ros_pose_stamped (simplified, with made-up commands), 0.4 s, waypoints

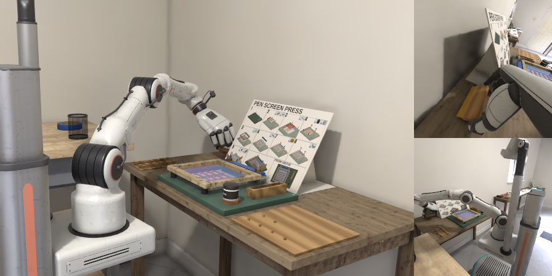R 783 233 42, 38 -4 -92, -6 -100 2, 79, tips 21 -1 176, 21 137 178, 9 62 100, -14 58 89, -30 57 80. Base. Camera -494 -1095 455, 64 74 -20, 76 -65 3
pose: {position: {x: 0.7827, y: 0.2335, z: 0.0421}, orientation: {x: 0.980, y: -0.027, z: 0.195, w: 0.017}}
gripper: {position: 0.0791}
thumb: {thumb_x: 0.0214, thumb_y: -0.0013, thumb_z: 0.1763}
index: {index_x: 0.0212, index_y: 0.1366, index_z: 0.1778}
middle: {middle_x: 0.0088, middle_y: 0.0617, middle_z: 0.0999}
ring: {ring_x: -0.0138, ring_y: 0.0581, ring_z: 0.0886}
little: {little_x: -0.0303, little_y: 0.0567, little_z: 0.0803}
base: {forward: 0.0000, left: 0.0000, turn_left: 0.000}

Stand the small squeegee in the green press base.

pose: {position: {x: 0.7825, y: 0.2337, z: 0.0467}, orientation: {x: 0.980, y: -0.030, z: 0.197, w: 0.016}}
gripper: {position: 0.0633}
thumb: {thumb_x: 0.0214, thumb_y: 0.0098, thumb_z: 0.1774}
index: {index_x: 0.0212, index_y: 0.1251, index_z: 0.1798}
middle: {middle_x: 0.0088, middle_y: 0.0617, middle_z: 0.0969}
ring: {ring_x: -0.0148, ring_y: 0.0581, ring_z: 0.0856}
little: {little_x: -0.0303, little_y: 0.0572, little_z: 0.0778}
base: {forward: 0.0001, left: 0.0001, turn_left: 0.000}
